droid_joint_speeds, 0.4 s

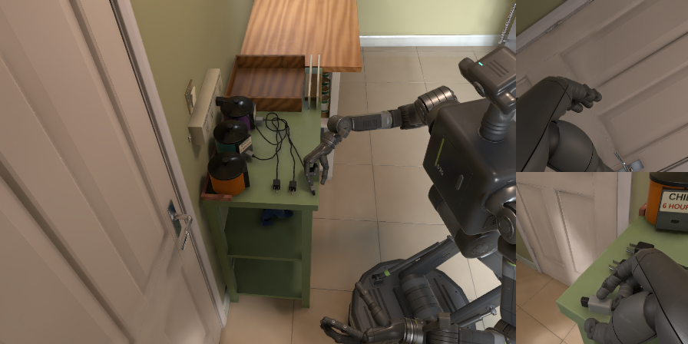R joints -18 41 16 119 74 -54 16, 368 -279 888, 8 65 -76, 100 -3 8, 14, tips 15 26 124, 15 67 125, 7 43 74, -10 40 66, -22 39 60. L joints 1 30 20 123 69 -33 69, 475 300 1141, 55 -82 16, -83 -56 -2, 96, tips 15 12 123, 21 -106 124, 4 -106 125, -13 -107 122, -28 -104 102. Torso joints 323. Base. Camera 675 698 2056, -7 -68 -73, -98 18 -7

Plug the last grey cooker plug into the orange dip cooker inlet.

[0.04, 0.00, -0.04, -0.05, 0.02, 0.00, -0.05, 0.85, 0.000, 0.000, 0.000, 0.000, 0.000, 0.000, 0.000, 0.000, 0.000, 0.000, 0.000, 0.000, 0.000, 0.000, 0.000, 0.00, 0.00, 0.00, 0.00, 0.00, 0.00, 0.00, 0.00, 0.000, 0.000, 0.000, 0.000, 0.000, 0.000, 0.000, 0.000, 0.000, 0.000, 0.000, 0.000, 0.000, 0.000, 0.000, 0.000, 0.000, 0.000, 0.000]
